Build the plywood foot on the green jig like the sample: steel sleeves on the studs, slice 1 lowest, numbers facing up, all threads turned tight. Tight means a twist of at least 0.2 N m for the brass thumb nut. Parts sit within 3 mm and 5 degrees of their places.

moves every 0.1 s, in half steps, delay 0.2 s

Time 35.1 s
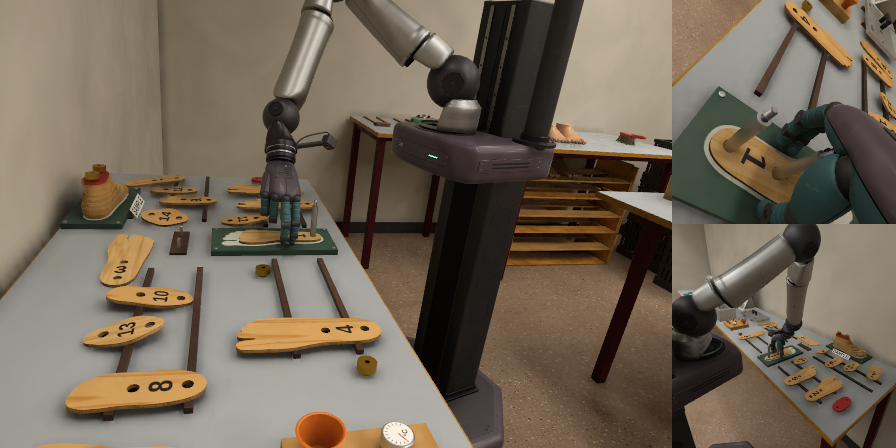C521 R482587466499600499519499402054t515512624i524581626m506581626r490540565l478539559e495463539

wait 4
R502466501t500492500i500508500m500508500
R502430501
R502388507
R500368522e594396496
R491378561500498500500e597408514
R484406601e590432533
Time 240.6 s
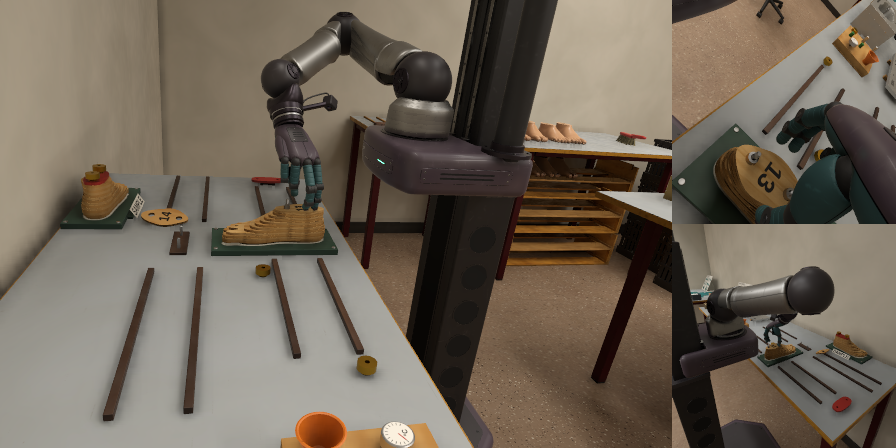C521 R489565467500600502545502411063t515508624i524585625m506585625r490540566l478539560e504489568

hold
hold
hold
hold
B499499500
B491495500
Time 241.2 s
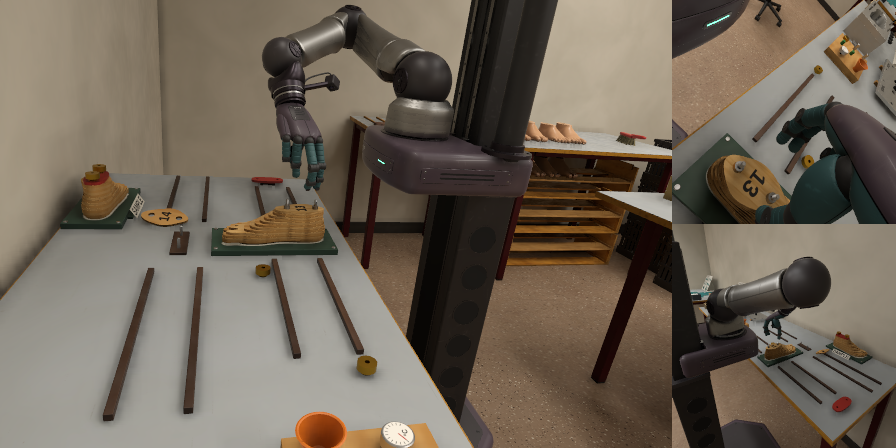C521 R489558467500600502545502411063t515508624i524585625m506585625r490540566l478539560e506486568

B478489500
B464482501
B456478501
B455477501
B461481500
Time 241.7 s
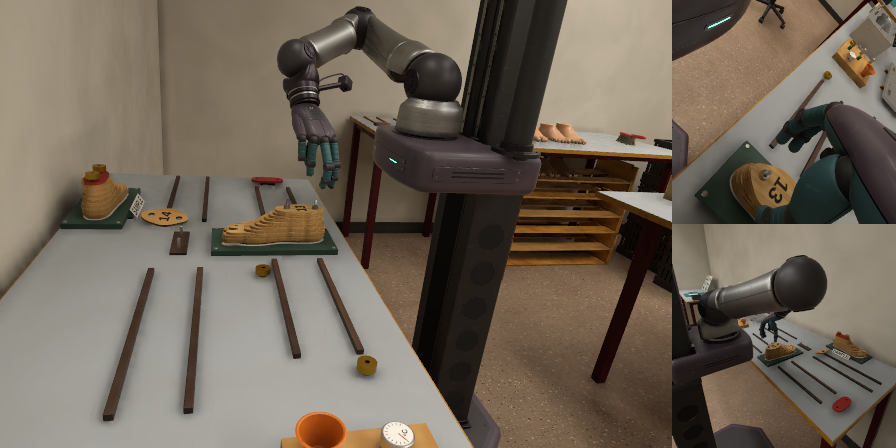C521 R500558477500600502545502411063t515508624i524585625m506585625r490540566l478539560e518486578

B474487500
B489495500
hold
hold
hold
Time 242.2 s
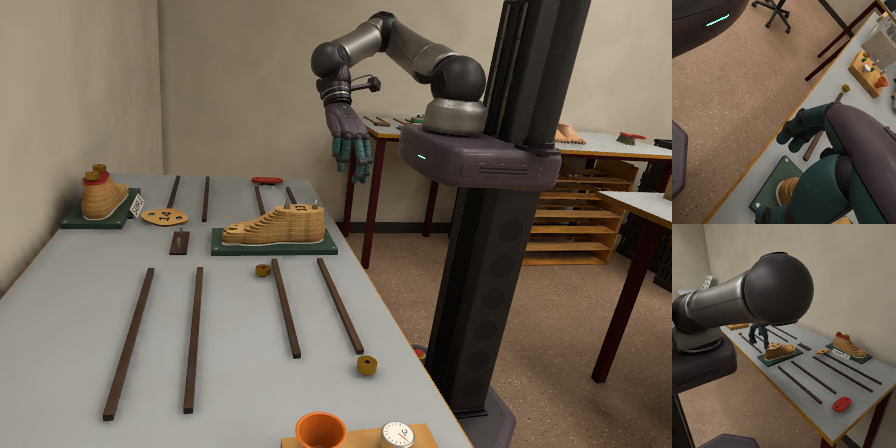C521 R511558485500600502545502411063t515508624i524585625m506585625r490540566l478539560e527486586

hold
hold
hold
hold
hold
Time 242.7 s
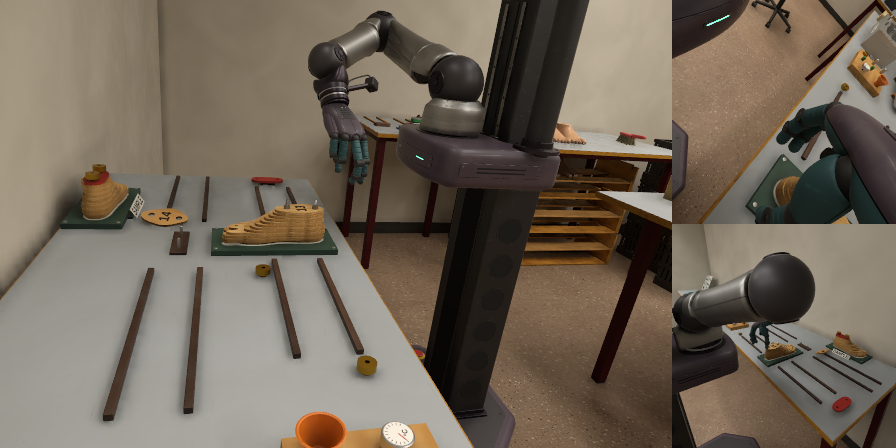C521 R510558485500600502545502411063t515508624i524585625m506585625r490540566l478539560e527486586

Rt500498501i498503501m499495499
Rt500492501i496510501m499479490
Rt500485500i494516500m499465472
Rt501484498i494516497m500466457
Rt501488498i495510498m502479465
Rt500494498m501493481
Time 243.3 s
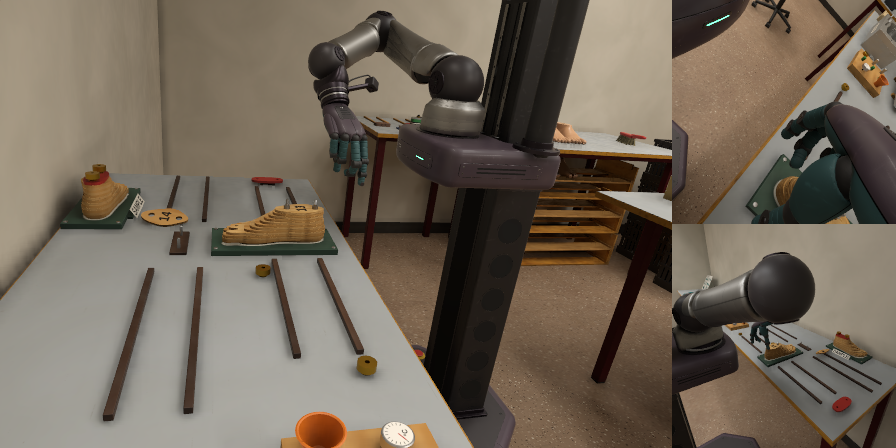C521 R510558485500600502545502411067t515494625i518601625m505551598r490540566l478539560e527486586

Rm500498493
Rm500500495
R496500499500502500500t500508501i499495501m500500496
R470500499499512502500t500516502i499488501m500500497
R437502497499528504500i500488501
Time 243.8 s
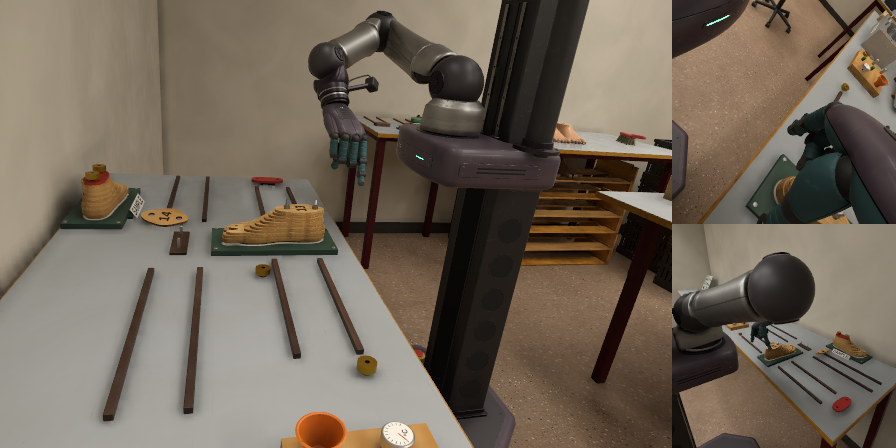C521 R510558485500600502545502411069t515489623i515603625m506544576r490540566l478539560e527486586

R396502496497550507500i500492499
R368504496496568509500i500492490e498472489
R352504494495584513500i500490484e494450476
R348504494497592514500t500499497i501489483e487418456
R350504493498596516500t500503494i500497493e475376420
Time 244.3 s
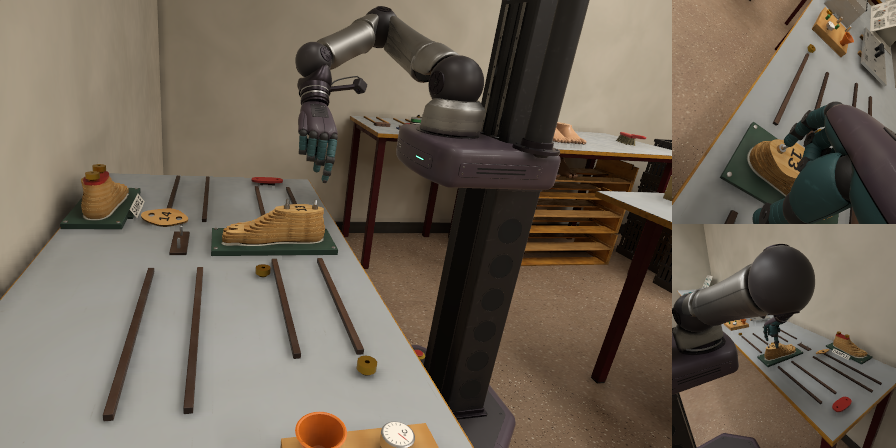C521 R490559484497600501512501401043t515505625i515583617m506543574r490540566l478539560e527482584

R359504492501596515500t501509487i501498497e468338372
R383502493501582515500t500511483i500499499
R410498493501564513500t500508490
R429496494502550511500t499500504i500495498m500500499r500500499l501501499
R441496496501544509500t500499501i500500499m500501500r500501500l501500500
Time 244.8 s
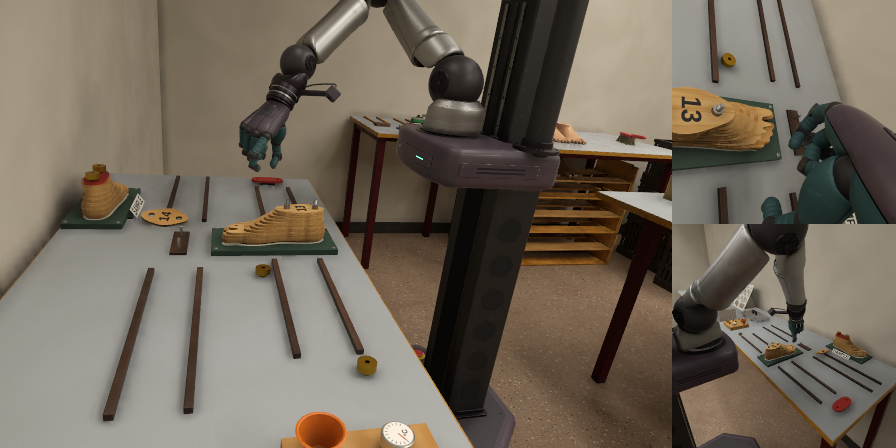C521 R464561483490599506454501411029t516516609i516577608m506543574r490540566l478539560e521455562

R443496497501542509500i500498499m500501500
R441496496503542508500t500506495i500496499m500500498r500500498l500500499
R437494497503542508500t500501497i500501500m500499500r500500501l499500500
R436496499505542508500t500502499i500498500m500499499r500500499l500500499
R435498501505544508500t500499497i499504501m500500501r500500501l500500501
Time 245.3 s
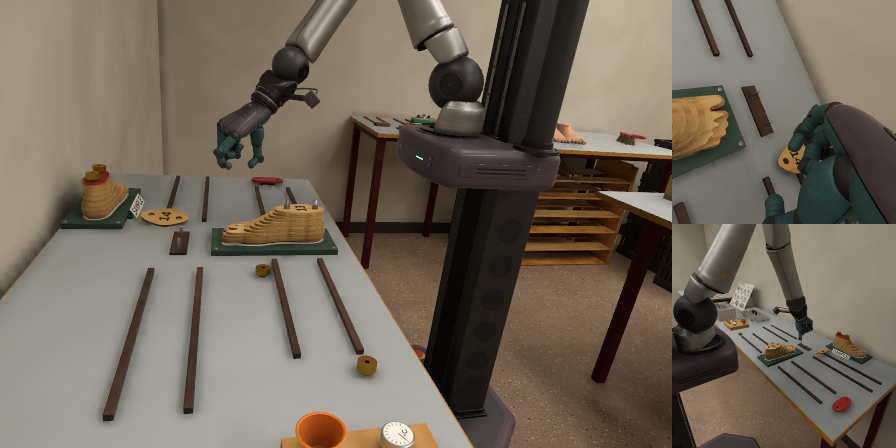C521 R452562482489599511430500429026t516518609i517573606m506544573r490540565l479539559e518438525

R434504498505544508500m500500501
R428516498506550507500
R422530497509554505500
R417542498509556505500
R410558495510560506500
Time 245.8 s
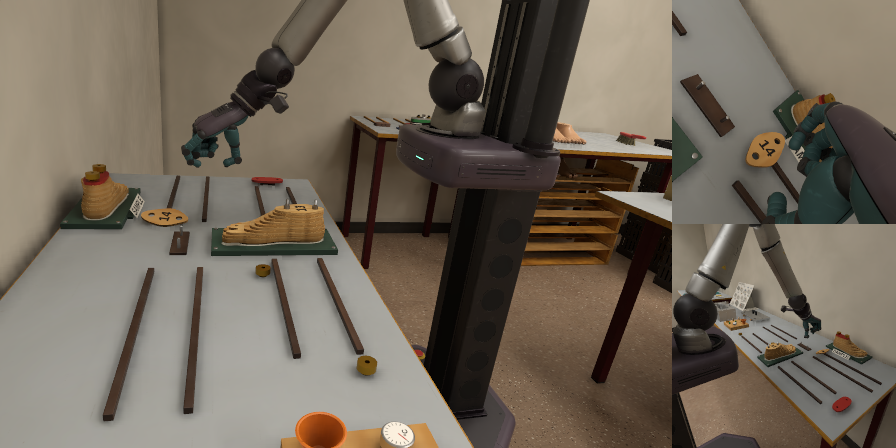C521 R438564482489598517411498455028t516517607i516577607m506543574r490540566l478539560e516440494

R403578495510564506500
R412586494511554504500
R429584494509540504500
R458562499
R480540503
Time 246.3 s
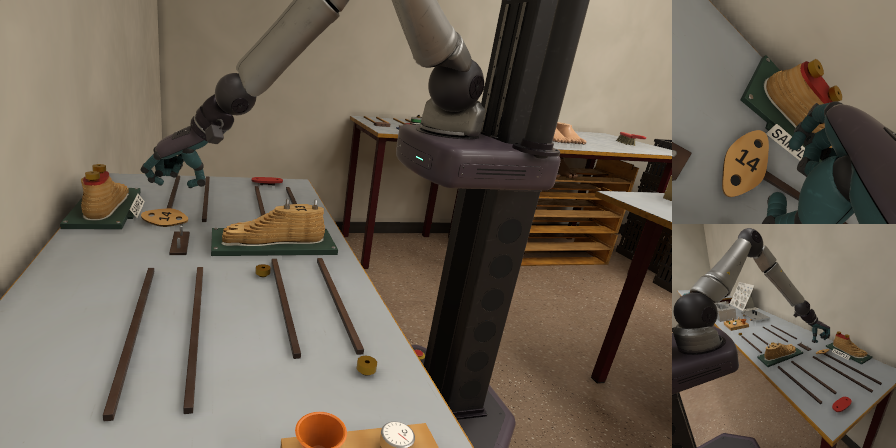C521 R420577480495596526400497491028t516517607i516577607m506543574r490540566l478539560e510463462

hold
hold
hold
hold
R503500503
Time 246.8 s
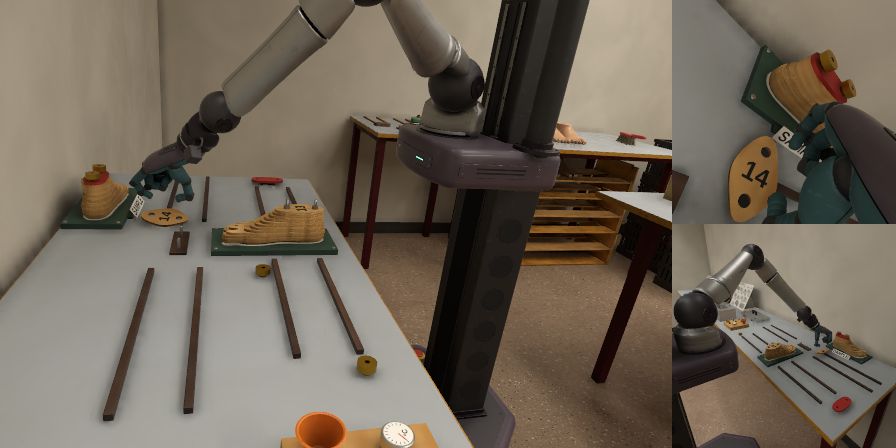C521 R417582480495596528400496496028t516517607i516577607m506543574r490540566l478539560e508470458

hold
R503510503
R502524501
R502540501
R502548501
R502546505
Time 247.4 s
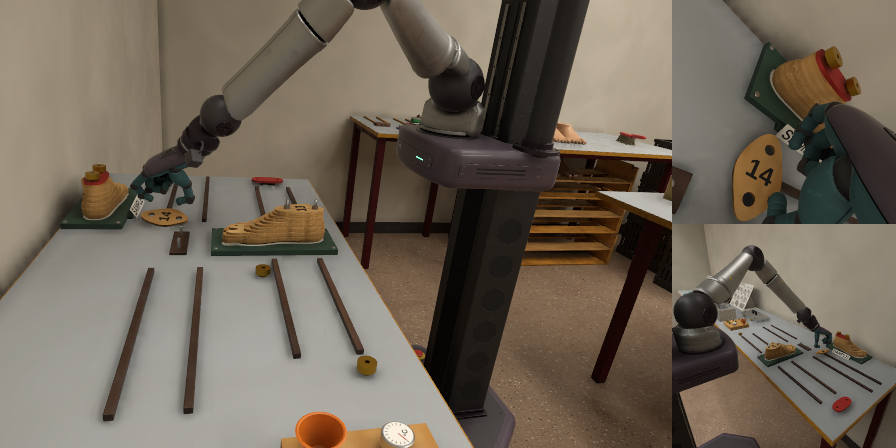C521 R417585480495596528400496496028t516517607i516577607m506543574r490540566l478539560e507472457

R502538505
R500524506
R500512504
R502508505
R502508505501500498500t501502500i500497501
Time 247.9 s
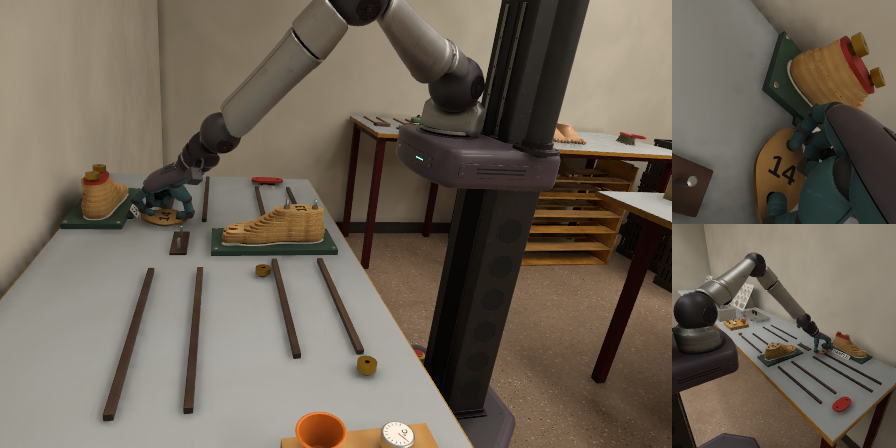C521 R417591481495596528400496496027t515517606i516576607m506543574r490540566l478539560e505477456

Rt501505500i500496501
Ri500496501
R504506506t500501500
Rt500503499i500497499m500500499l500500499
Rt501507499i501493498m500500497r500500497l501500497
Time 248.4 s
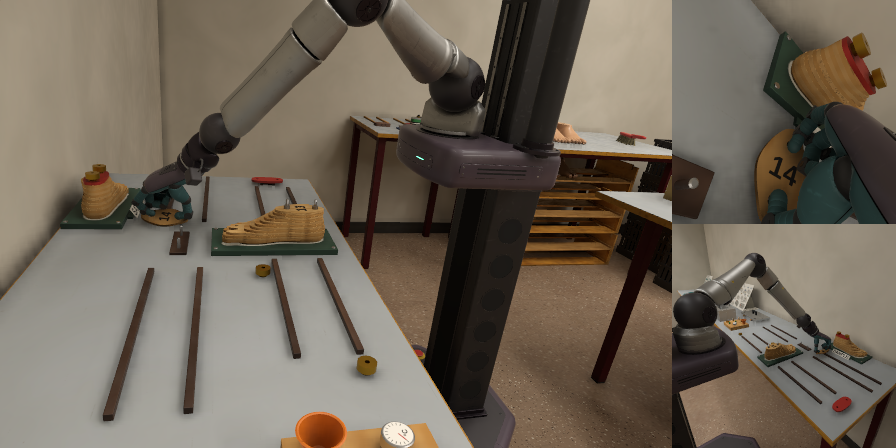C521 R417592480495596528400496495024t516519606i517573607m506543574r490540566l478539560e505478456

Rt501511498i502490497
R504504506m500500497r500500497
Rt501511497i502489497m500500497r500500497l501501497
R505502504m500500497
R503500503
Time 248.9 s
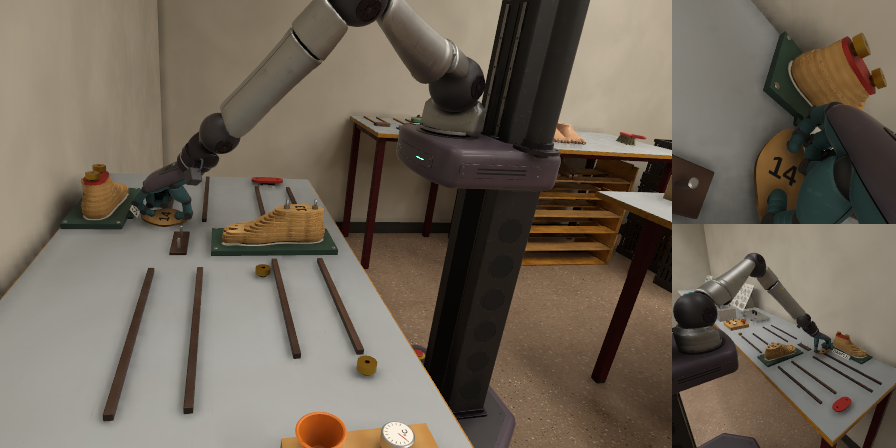C521 R417592480495596528400496496023t516519607i517573607m506543570r490540562l479539556e505478456

R503498503m500500497r500500497l500500498
R503496503
R503492503m500500497l500500498
R503488503m500500497r500501498l500501498
R501482503
R501478503
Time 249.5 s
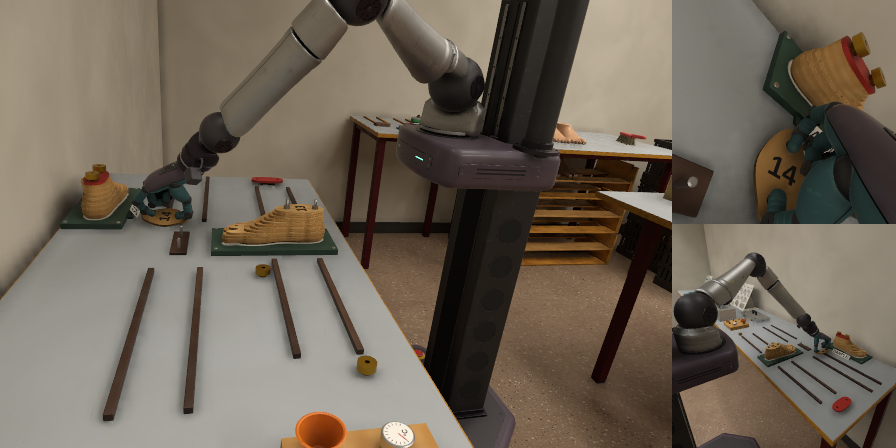C521 R417591481496596528400497496023t517520607i517573608m506543566r490540558l479540553e506477456

R501474503m500501499r499501499l500501499
R501470503
R501476503
Rm500501499r500502499
hold
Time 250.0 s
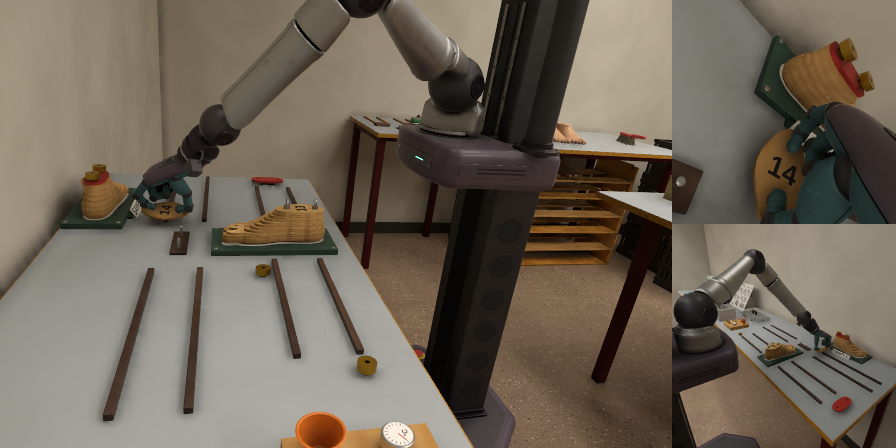C521 R417587481496596528400497496024t517520607i517573608m506544563r490542557l478542551e507473457

hold
hold
R505480508494498500500
R510464519490494498500
R518460537481490495500
R523470550472486494500
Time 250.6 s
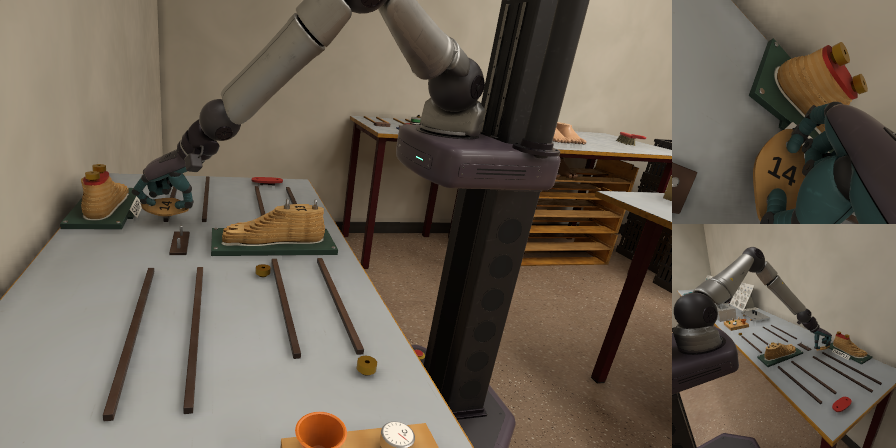C521 R417584481496596527400497495024t517520607i517573608m506545562r490543556l478542551e506469461

R528492556467482491500
R526512555464480493500
R522530547465480491500
R517540539469482492500
R511544528476488495500
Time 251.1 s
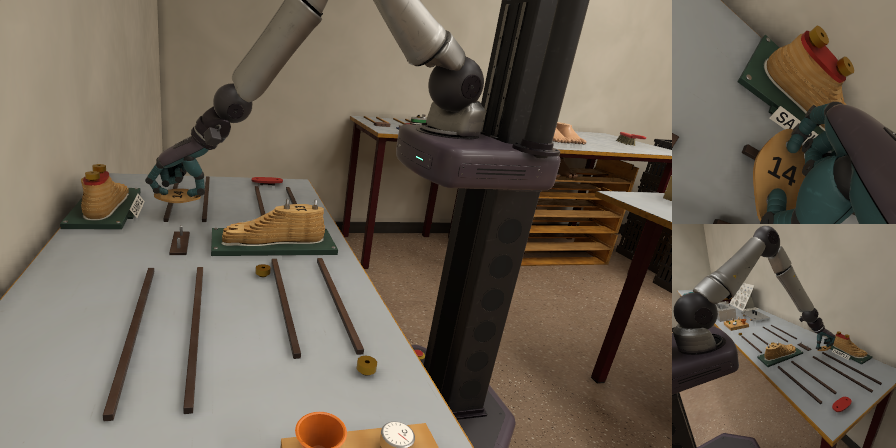C521 R422583490500600508401501485024t517520607i517573608m506545562r490543556l478542551e497457497

R506544517t500509497i501491497
R505532508492498499500t500503499i500496499
Rt500499500i500501500
Rt500497500i500503500
R502502501t499496500i500504500
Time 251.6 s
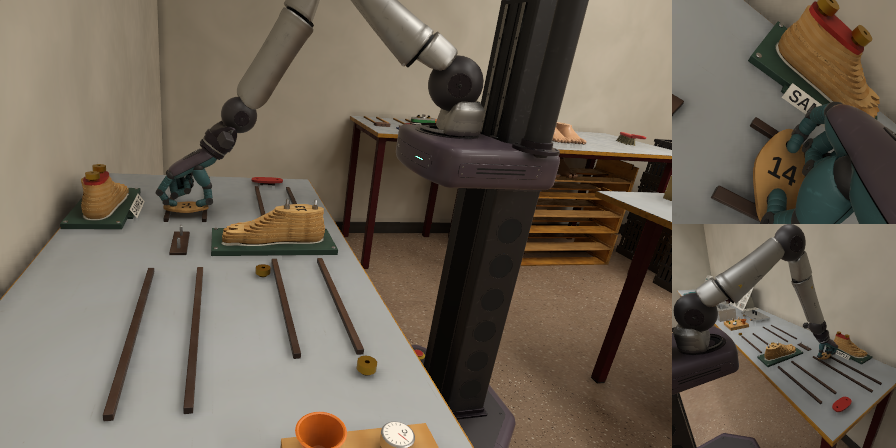C521 R424591494503600496402502479024t517520607i517573608m506545562r490543556l478542551e492463517

Rm500499503r500498502l500499502
Rt499499500i499502500m500498507r500499504l500499503
R502500501m500498507r500499503
R502498501t500501500m500500505
R502484501r500500502l500500502
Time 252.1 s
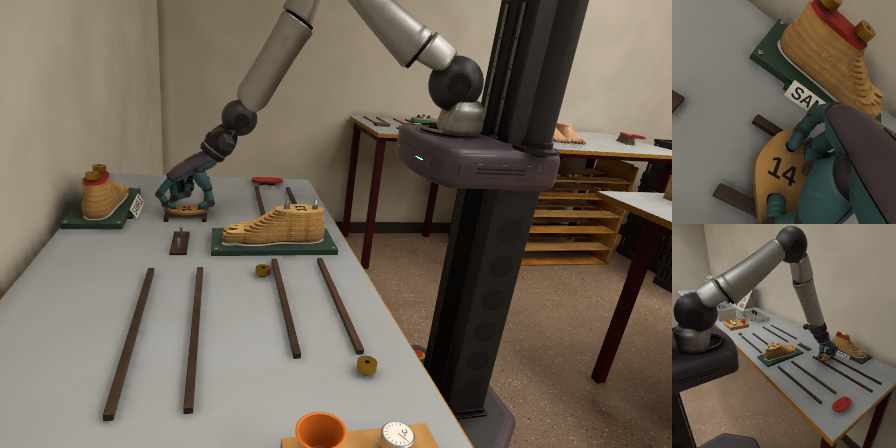C521 R424591494503600495402502479029t516516607i517576608m506543567r490542559l478541553e492463518

R502464501502500501500
R503438499505500504500m500500502
R503422499509500505500m500500503r500500502l500500502
R503434497
R503460499506500502500m500500502r500500502
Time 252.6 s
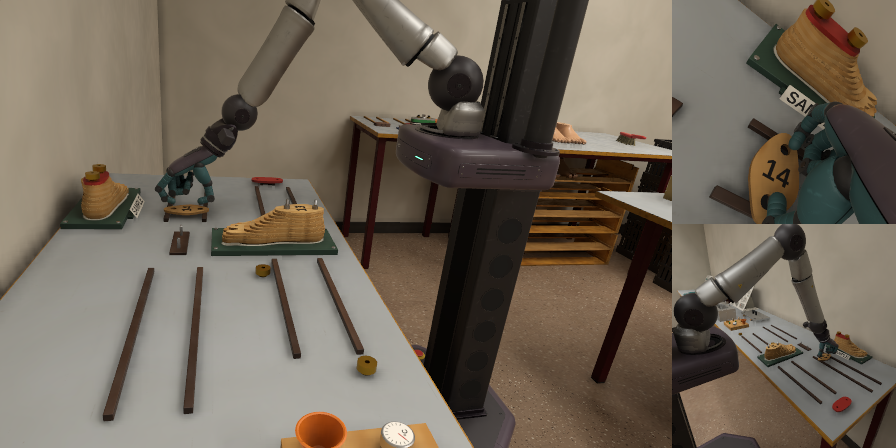C521 R424585494502600497402501479028t516517607i516577608m506544571r490542561l478541555e496457516

Rr500500502l500500502
Rr500500502
Rl501500501
Rr500499501
Ri500501502m500500501r500499501l501499501
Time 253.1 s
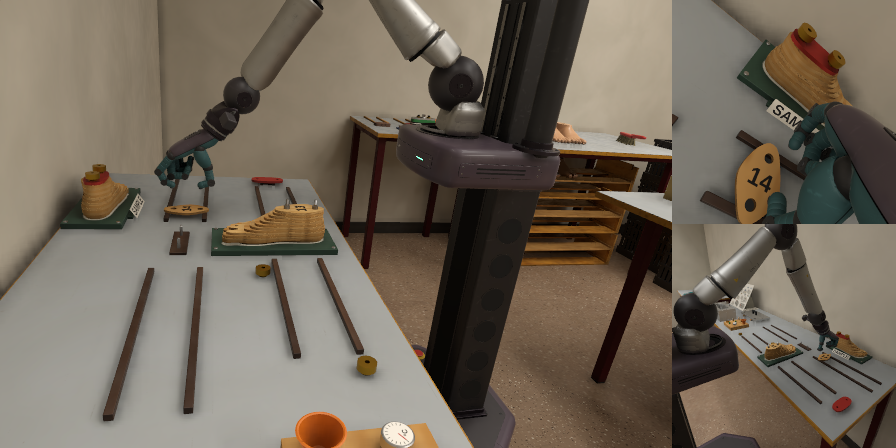C521 R424579494500600500402500479028t516517607i516577608m506544574r490542564l478541558e498454513

Rt502496507i500506509m500500510
Rt504487515i502517516m499511532r500499501
Rt501478516i506524514m499540547l500499501
Rt498476509i505519507m500553540
Rt498483502i505507502m501550520
Rt498492499i503504499m501530503
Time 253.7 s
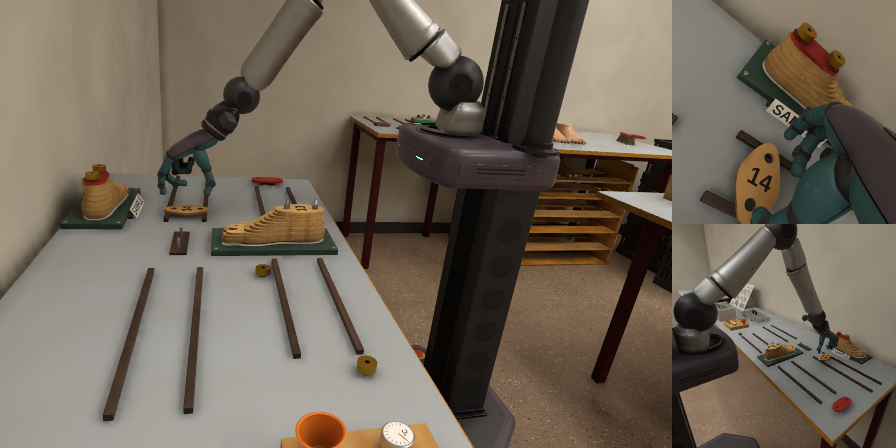C521 R424579494500600500402500479078t517496624i521602625m505576622r490540566l478539560e498454513

hold
hold
R502500501500482500500t499511501i501491500m500489500
R502500501500464500500i501490500
R504502501500442500500t500514501m500488500
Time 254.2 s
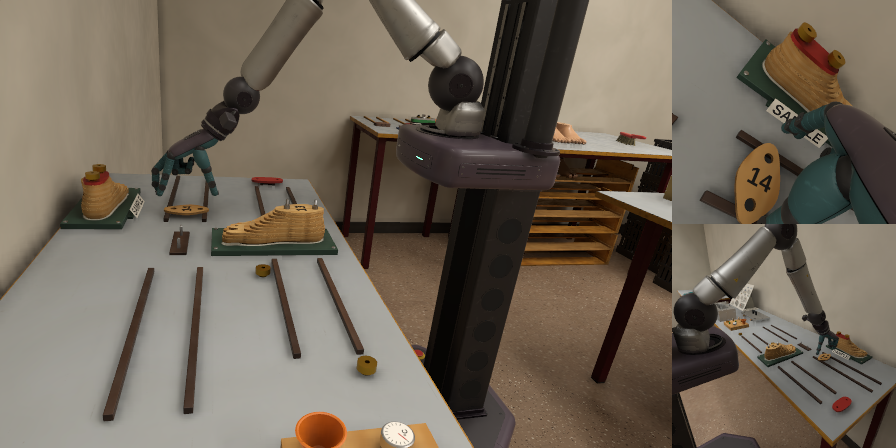C521 R424579494500600500403500477096t515490624i523601626m506604625r490540566l478539560e498454514

R502498501500428500500t500503501i500502500m500499500
R499494502497418501500t500503500i500498500m500497500e511628730
R496490505497412503500t500505500
R495488507497408503500t500514500i499491500m500493500r500500498l501501498
R497490507497406503500t500501500i500499500m500497500r500500501l501500500
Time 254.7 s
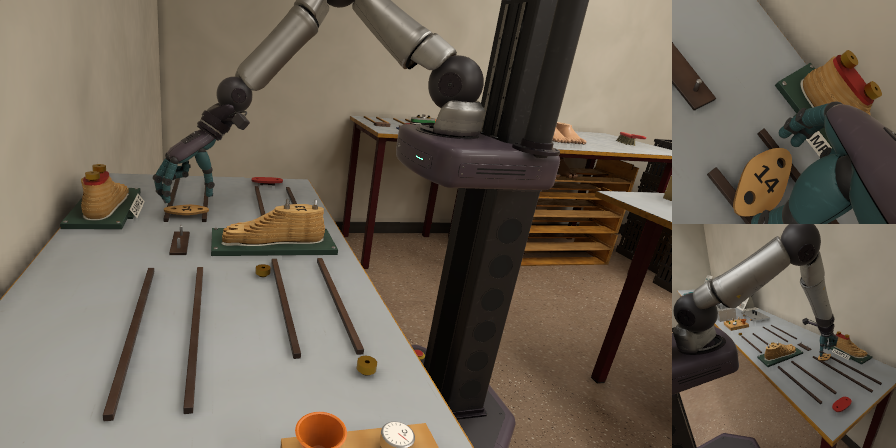C521 R425580493502600501424502435074t515503625i524591626m506592625r490540566l478539560e498471552

R498492506497406501500t500502500i500498500m500497500r499500500
R501496503497406501500t500495500i500501500m501500500r500500501l500500501
R504498501498406499500
R504498500498406499500
R504498500498408499500
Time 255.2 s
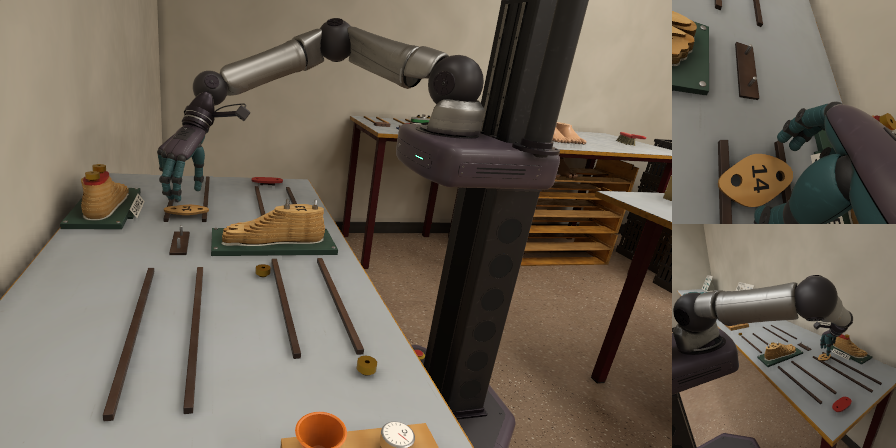C521 R424579494500600501479501402068t515506625i524589626m507588625r490540566l479539560e497498565

R504498500498412499500
R506500500498424499500e456538438
R507500498500440500500
R506500500500460500500
hold
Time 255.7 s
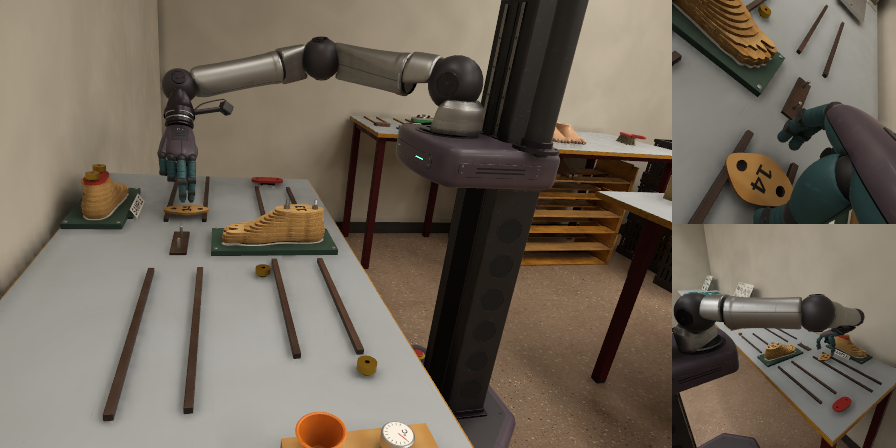C521 R425579494500600500535500406069t515505625i523589626m507588625r490540566l479539560e489507555

hold
hold
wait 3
R501498498
hold
hold
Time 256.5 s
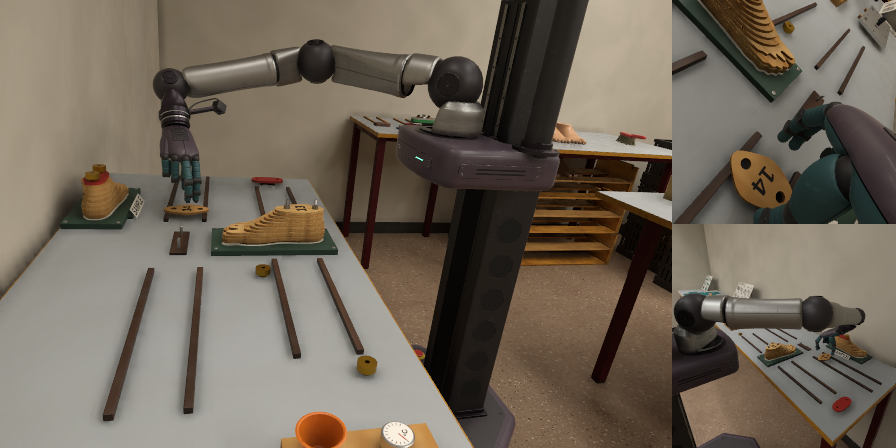C521 R425579494500600500543500410069t515505625i523589626m507588625r490540566l479539560e488508553

R503498499
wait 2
R502512501
R502526501502502501500
R502540501
R502546501t500502500i500497500m500495500
R502544501
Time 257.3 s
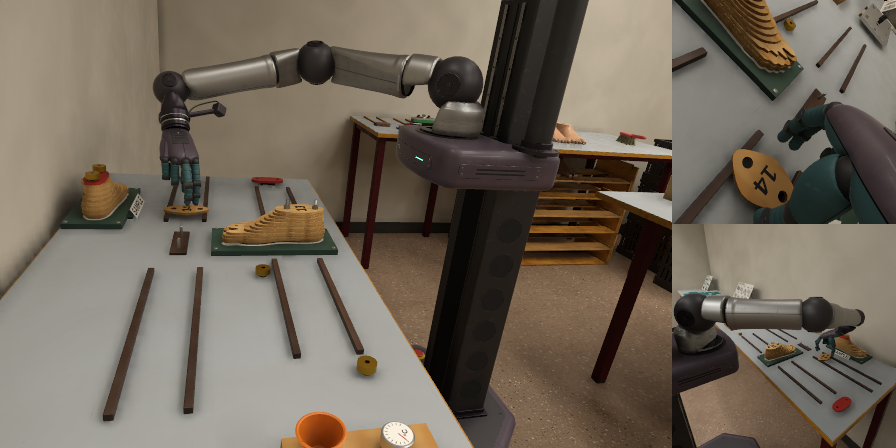C521 R425582494500600500543500410069t515505625i523589626m507588625r490540566l479539560e488509552

R502536501m500495500
Ri500497500m500495500
R502510501t500501500i500497500m500495500
Ri500497500m500495500
Rt500496500i500496500m500495500
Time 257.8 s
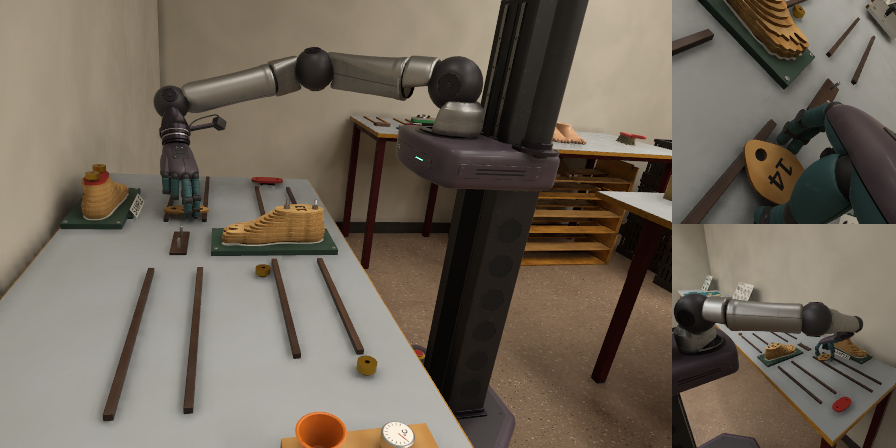C521 R425589494500600500543500410061t515507625i523584626m507581626r490540566l479539560e487512551

Rm500495500
Ri500496500m500494500
Rt500496500i500495500m500494500
Ri500495500m500494500
Rt500496500i500494500m500494500
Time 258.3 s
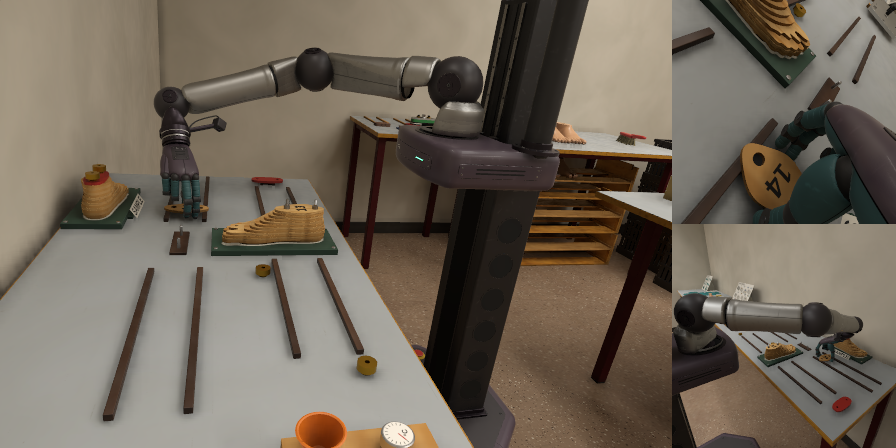C521 R425589494500600500543501410058t515503625i523579626m507573626r490540566l479539560e487513551

Rt500497500i500494500m500494500
Rt500497499i500493499m500494499
R501488498t500503499i500518499m500524499
R501468498t500505500i500520500m499530499
R503452499m499526499
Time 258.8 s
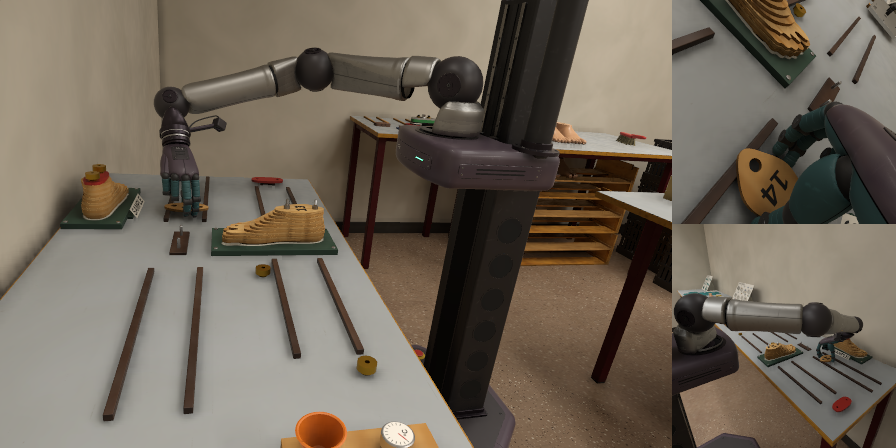C521 R425589494500600501543501410058t515498624i523574626m507569626r490540566l479539560e487512551

R502446501m500508500e502476505
R502454501m500499500e504484506
hold
hold
hold
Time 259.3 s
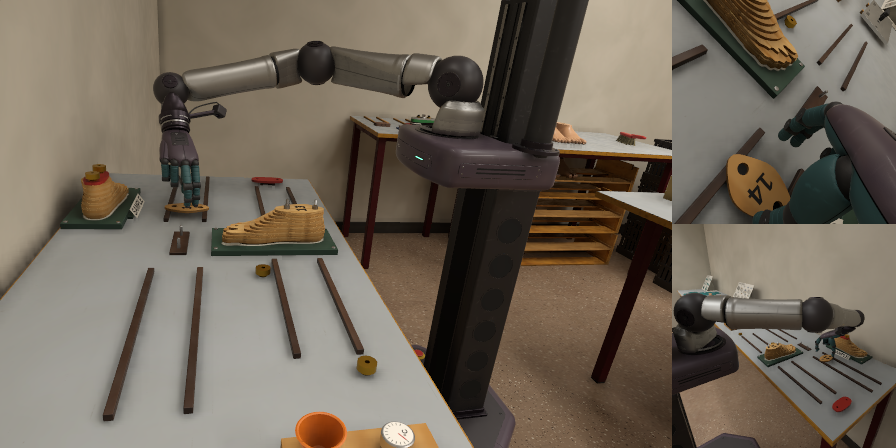C521 R425581494500600500543501410074t515503625i523591626m506592625r490540566l479539560e488508553

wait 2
R502494501500496500500m500499500
R504490501500492500500t500506500i500498500m500496500r500500499l500500499
R503490499500492500500t500501500i501500500m500499500r499500500l501500500
R503494499500494500500t500507500i500496500m500496500r500500498l500500499
Rt500501500i500499500m500498500r500500501l500500501
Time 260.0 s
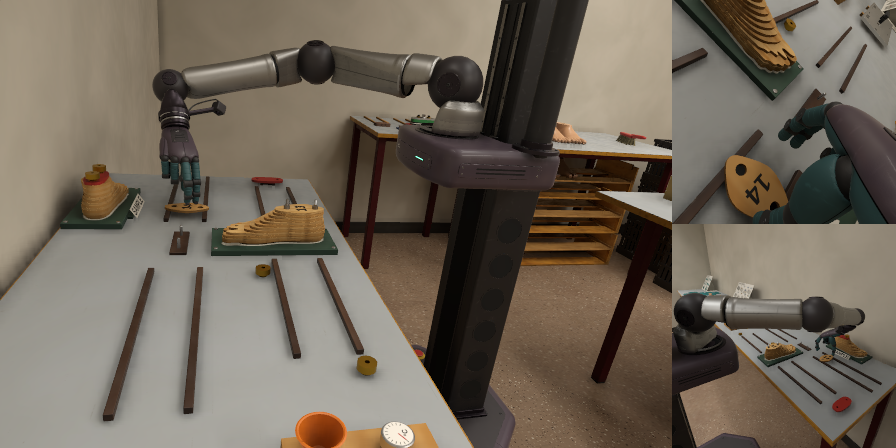C521 R425579494500600500545500411070t515505625i523590626m506590625r490540566l479539559e488508552

Rt500507500i499496500m500495500r500500499l500500499
Rt500497499i500500499m500501500r500500501l500500501
hold
R501498503500504500500i500502500
R502498507500514500500t500498500
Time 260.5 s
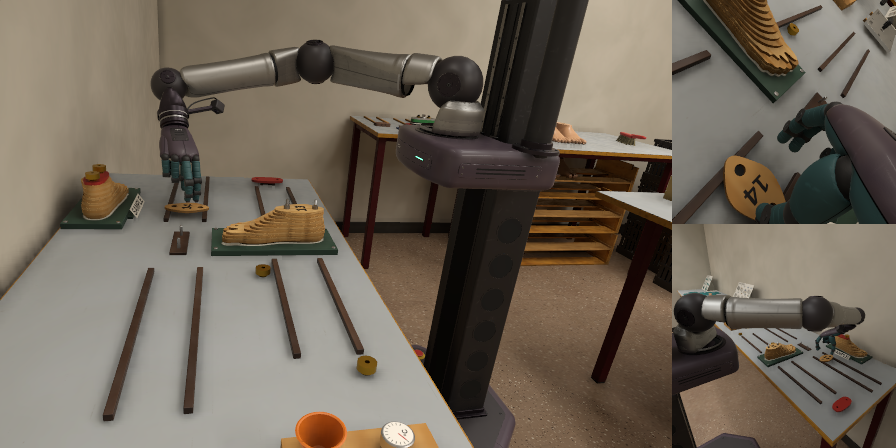C521 R425579494500600500546500411064t515508625i523587625m506587625r490540565l478539559e487508552

R499498513500520500500
R499498519500524500500
R497498518500518500500
R499498514
hold
